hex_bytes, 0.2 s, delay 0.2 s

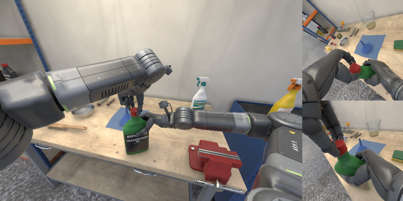R -60 376 393, -76 59 -25, -31 1 95, 50, tips 16 13 124, 21 78 125, 4 78 125, -13 77 122, -27 76 109. L -63 268 392, 0 100 0, 67 0 -75, 33, tips 15 -22 125, 24 -70 125, 6 -70 125, -10 -43 57, -22 -42 52. Camera 1412, 1 49 87, 100 -2 0

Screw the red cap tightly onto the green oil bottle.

800800800800800800A298008008008008008008008008008008008008008008007FF80083A800800800CFD800800800800800800800800800800800800800800800
